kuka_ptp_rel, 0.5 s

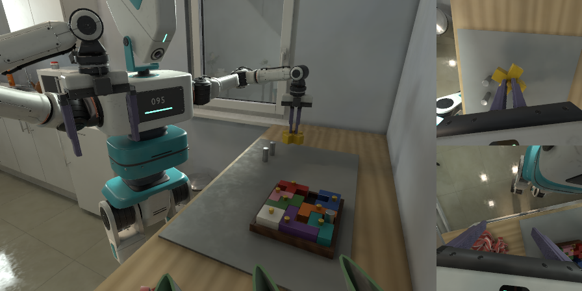R joints 130 55 -85 123 -49 107 -105, 285 -215 304, 0 0 -100, 0 100 0, 128. L joints 83 107 -74 98 93 -99 -65, 271 606 137, 0 0 -100, 84 54 0, 13. Torso joints 391. Base. Camera 908 -395 537, -70 60 -38, 65 76 -1

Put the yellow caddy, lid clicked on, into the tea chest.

L: PTP_REL {A1 -1.44, A2 -16.76, A3 4.11, A4 3.59, A5 -1.17, A6 -2.25, A7 28.90}
L: GRIP(0.0)
